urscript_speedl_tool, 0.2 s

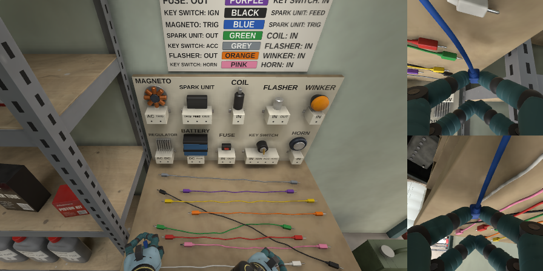R 197 632 171, 57 74 36, -55 2 83, 4, tips 19 -10 129, 19 11 131, -19 4 131, -19 -4 131. L -171 601 221, -26 62 74, -94 0 -34, 6, tips 18 10 130, 19 -12 130, -19 -5 130, -19 5 130. Base. Head 0 41. Camera 1502, 0 65 76, 100 0 0

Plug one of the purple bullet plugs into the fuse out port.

speedl(in_tool([0.044, -0.003, 0.024, 0.37, -0.48, 0.38]), a=5) # right
rq_move(255) # right
set_thumb([0.000, 0.000, 0.000]) # right
set_index([0.000, 0.000, 0.000]) # right
set_middle([0.000, 0.000, 0.000]) # right
set_ring([0.000, 0.000, 0.000]) # right
speedl(in_tool([-0.001, 0.002, 0.004, 0.01, 0.00, 0.00]), a=5) # left
rq_move(255) # left
set_thumb([0.000, 0.000, 0.000]) # left
set_index([0.000, 0.000, 0.000]) # left
set_middle([0.000, 0.000, 0.000]) # left
set_ring([0.000, 0.000, 0.000]) # left
set_base([0.000, 0.000, 0.00])
set_head([0.00, 0.00])
